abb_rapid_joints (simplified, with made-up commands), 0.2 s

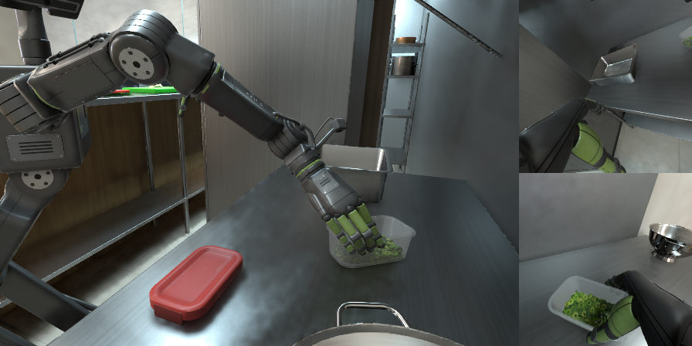R joints -62 138 17 70 76 -46 145, 612 -562 960, 50 -4 -87, -9 -100 0, 86, tips 16 -3 125, 21 101 126, 4 95 125, -12 94 121, -28 94 108. L joints 122 5 -93 100 -96 88 -84, 419 -83 1139, 0 0 -100, -100 0 0, 96, tips 15 12 123, 23 -106 124, 6 -106 125, -10 -40 67, -21 -39 60. Torso joints 426. Camera 234 -978 1235, 36 88 -30, 93 -38 1
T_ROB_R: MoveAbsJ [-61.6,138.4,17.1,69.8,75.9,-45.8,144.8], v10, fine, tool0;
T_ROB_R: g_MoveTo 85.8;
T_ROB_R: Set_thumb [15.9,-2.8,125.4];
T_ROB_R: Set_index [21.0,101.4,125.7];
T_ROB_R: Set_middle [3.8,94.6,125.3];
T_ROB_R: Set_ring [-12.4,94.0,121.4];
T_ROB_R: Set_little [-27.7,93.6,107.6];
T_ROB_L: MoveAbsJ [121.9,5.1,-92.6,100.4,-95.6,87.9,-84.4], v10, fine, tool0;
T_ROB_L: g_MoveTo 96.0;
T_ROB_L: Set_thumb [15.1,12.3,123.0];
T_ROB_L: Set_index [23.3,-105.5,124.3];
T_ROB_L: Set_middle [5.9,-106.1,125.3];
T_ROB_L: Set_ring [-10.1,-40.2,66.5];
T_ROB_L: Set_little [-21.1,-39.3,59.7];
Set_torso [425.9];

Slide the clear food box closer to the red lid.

T_ROB_R: MoveAbsJ [-56.3,134.8,14.3,78.8,66.8,-41.1,146.4], v200, fine, tool0;
T_ROB_R: g_MoveTo 70.8;
T_ROB_R: Set_thumb [14.8,6.8,126.4];
T_ROB_R: Set_index [20.9,96.7,126.9];
T_ROB_R: Set_middle [4.7,87.6,125.3];
T_ROB_R: Set_ring [-12.4,90.5,121.4];
T_ROB_R: Set_little [-27.7,94.2,107.6];
T_ROB_L: MoveAbsJ [121.9,5.1,-92.6,100.5,-95.6,87.9,-84.3], v10, fine, tool0;
T_ROB_L: Set_thumb [15.0,11.9,123.1];
T_ROB_L: Set_index [22.6,-105.6,124.3];
T_ROB_L: Set_middle [5.5,-106.2,125.3];
T_ROB_L: Set_ring [-10.1,-40.4,66.5];
T_ROB_L: Set_little [-21.4,-39.0,60.1];
